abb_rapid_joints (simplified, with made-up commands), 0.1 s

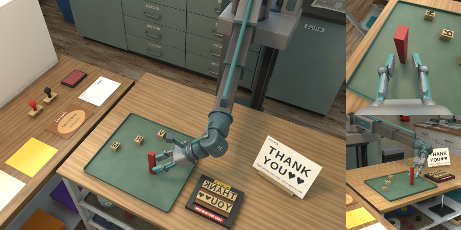R joints -11 82 198 196 -54 -75 89, 950 -12 64, 30 -74 -60, -92 -38 0, 37. Torso joints 696. Camera 1484 329 997, -60 -32 -73, -47 88 0
MoveAbsJ [-10.6,81.6,197.5,196.4,-53.6,-75.5,89.5], v10, fine, tool0;
g_MoveTo 36.6;
Set_torso [696.0];

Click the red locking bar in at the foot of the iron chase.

MoveAbsJ [-11.3,81.7,225.5,224.4,-54.6,-88.8,99.1], v1500, fine, tool0;
